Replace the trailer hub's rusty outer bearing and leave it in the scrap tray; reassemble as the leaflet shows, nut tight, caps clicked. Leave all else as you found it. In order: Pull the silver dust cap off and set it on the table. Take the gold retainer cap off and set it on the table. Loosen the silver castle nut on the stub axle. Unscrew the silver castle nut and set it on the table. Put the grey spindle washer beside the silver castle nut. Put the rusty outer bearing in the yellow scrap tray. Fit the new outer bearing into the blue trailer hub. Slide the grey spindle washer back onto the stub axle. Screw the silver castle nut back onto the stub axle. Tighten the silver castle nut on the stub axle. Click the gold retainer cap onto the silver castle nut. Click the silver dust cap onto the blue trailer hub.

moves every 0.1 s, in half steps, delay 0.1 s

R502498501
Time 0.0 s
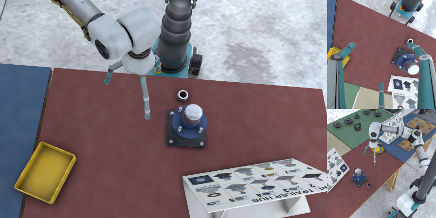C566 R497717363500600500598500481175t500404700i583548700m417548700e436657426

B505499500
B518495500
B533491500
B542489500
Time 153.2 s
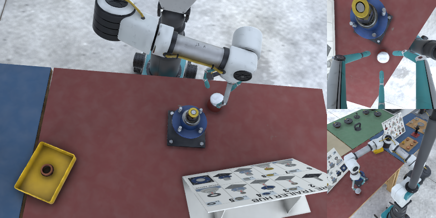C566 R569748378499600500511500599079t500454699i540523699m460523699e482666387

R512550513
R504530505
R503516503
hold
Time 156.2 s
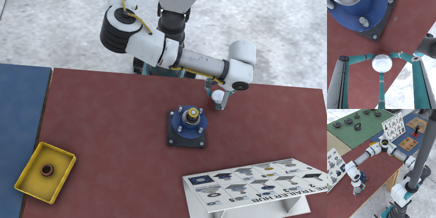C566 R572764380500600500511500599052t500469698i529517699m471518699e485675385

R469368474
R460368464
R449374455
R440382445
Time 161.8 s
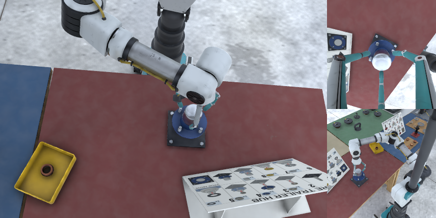C566 R543739354500600500511500599083t500452700i541524700m458524700e461666389

R506378521
R508386533
R510406539
R509436537
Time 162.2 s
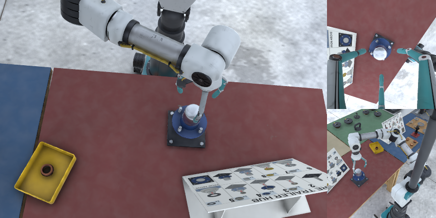C566 R544721357500600499511501599109t500439699i553531700m447531700e462657392

R508460527
R505478517
R505488509
hold
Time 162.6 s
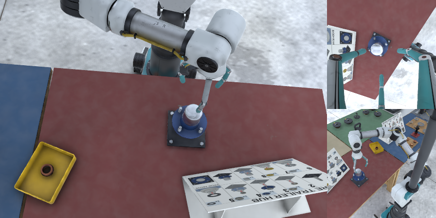C566 R545715361500600500511500599109t500439699i553531700m447531700e462653393

R503496503
hold
hold
hold
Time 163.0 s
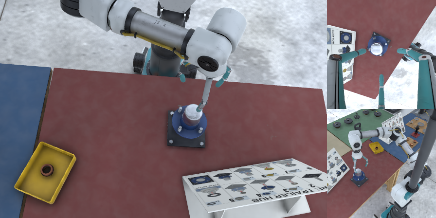C566 R545714362500600500511500599109t500439699i553531700m447531700e462652394

hold
hold
hold
hold
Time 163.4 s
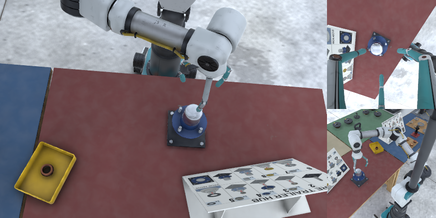C566 R545714362500600500511500599109t500439699i553531700m447531700e462652394

done
